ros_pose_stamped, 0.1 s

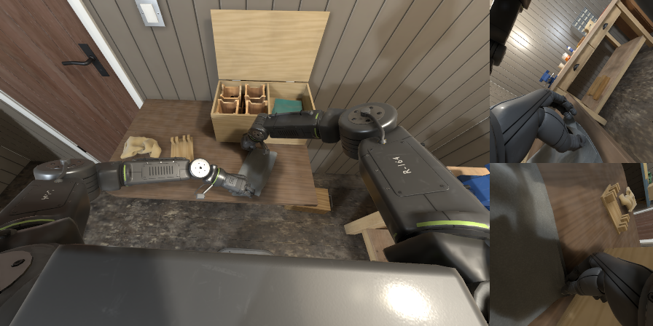R 584 -12 21, 38 -37 -85, 3 92 -39, 0, tips 15 36 106, 20 42 105, 6 39 106, -8 36 47, -18 35 43. L 358 16 27, 7 -39 -92, 25 90 -36, 34, tips 12 -16 105, 20 -62 105, 6 -62 106, -9 -34 56, -18 -33 50. Base. Head 3 57. Camera 124 5 613, 54 3 -84, 5 -100 0
right_pose: {position: {x: 0.5843, y: -0.0117, z: 0.0207}, orientation: {x: -0.024, y: 0.961, z: -0.198, w: 0.191}}
right_gripper: {position: 0.0000}
right_thumb: {thumb_x: 0.0150, thumb_y: 0.0358, thumb_z: 0.1057}
right_index: {index_x: 0.0196, index_y: 0.0422, index_z: 0.1055}
right_middle: {middle_x: 0.0062, middle_y: 0.0393, middle_z: 0.1060}
right_ring: {ring_x: -0.0085, ring_y: 0.0361, ring_z: 0.0471}
right_little: {little_x: -0.0182, little_y: 0.0348, little_z: 0.0428}
left_pose: {position: {x: 0.3585, y: 0.0158, z: 0.0271}, orientation: {x: 0.119, y: 0.972, z: -0.193, w: 0.061}}
left_gripper: {position: 0.0335}
left_thumb: {thumb_x: 0.0124, thumb_y: -0.0162, thumb_z: 0.1047}
left_index: {index_x: 0.0198, index_y: -0.0623, index_z: 0.1052}
left_middle: {middle_x: 0.0055, middle_y: -0.0623, middle_z: 0.1056}
left_ring: {ring_x: -0.0086, ring_y: -0.0336, ring_z: 0.0556}
left_little: {little_x: -0.0181, little_y: -0.0328, little_z: 0.0500}
base: {forward: 0.0000, left: 0.0000, turn_left: 0.000}
head: {pan: 0.051, tilt: 1.002}

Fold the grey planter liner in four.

right_pose: {position: {x: 0.5843, y: -0.0118, z: 0.0207}, orientation: {x: -0.024, y: 0.961, z: -0.198, w: 0.191}}
right_thumb: {thumb_x: 0.0151, thumb_y: 0.0585, thumb_z: 0.0967}
right_index: {index_x: 0.0162, index_y: 0.0300, index_z: 0.1000}
right_middle: {middle_x: 0.0033, middle_y: 0.0289, middle_z: 0.1000}
right_ring: {ring_x: -0.0089, ring_y: 0.0357, ring_z: 0.0465}
right_little: {little_x: -0.0176, little_y: 0.0341, little_z: 0.0433}
left_pose: {position: {x: 0.3659, y: 0.0082, z: 0.0304}, orientation: {x: 0.116, y: 0.969, z: -0.212, w: 0.056}}
left_gripper: {position: 0.0360}
left_thumb: {thumb_x: 0.0125, thumb_y: -0.0153, thumb_z: 0.1047}
left_index: {index_x: 0.0198, index_y: -0.0630, index_z: 0.1052}
left_middle: {middle_x: 0.0055, middle_y: -0.0631, middle_z: 0.1056}
left_ring: {ring_x: -0.0087, ring_y: -0.0336, ring_z: 0.0550}
left_little: {little_x: -0.0173, little_y: -0.0327, little_z: 0.0498}
base: {forward: 0.0000, left: 0.0002, turn_left: 0.000}
